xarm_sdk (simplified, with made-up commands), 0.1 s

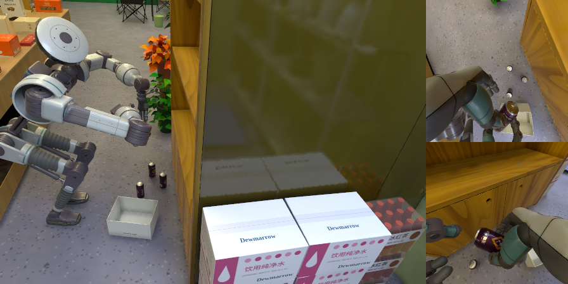R 531 186 518, 11 49 -87, 71 -65 -28, 51, tips 22 25 153, 29 96 154, 6 97 154. L 548 285 589, 14 -73 -66, 29 -61 74, 62, tips 21 -17 153, 30 -100 155, 6 -99 155. Base. Camera 804 -1531 1657, 11 82 -56, 99 -8 7
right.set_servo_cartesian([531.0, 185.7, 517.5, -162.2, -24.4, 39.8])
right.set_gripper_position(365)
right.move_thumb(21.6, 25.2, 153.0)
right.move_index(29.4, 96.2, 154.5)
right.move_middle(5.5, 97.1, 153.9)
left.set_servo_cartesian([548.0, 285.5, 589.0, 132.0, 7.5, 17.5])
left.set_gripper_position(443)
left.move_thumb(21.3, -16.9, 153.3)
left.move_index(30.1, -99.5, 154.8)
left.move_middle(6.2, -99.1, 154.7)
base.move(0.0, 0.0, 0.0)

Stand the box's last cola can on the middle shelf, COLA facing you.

right.set_servo_cartesian([530.5, 184.8, 516.5, -162.2, -24.4, 39.7])
right.set_gripper_position(260)
right.move_thumb(23.5, 53.5, 145.6)
right.move_index(29.1, 77.1, 151.3)
right.move_middle(6.0, 87.2, 151.8)
left.set_servo_cartesian([547.9, 285.5, 586.9, 132.4, 7.9, 17.5])
left.set_gripper_position(477)
left.move_thumb(21.3, -12.9, 153.3)
left.move_index(30.1, -102.5, 154.8)
left.move_middle(6.2, -103.1, 154.7)
base.move(0.0, -0.1, 0.0)
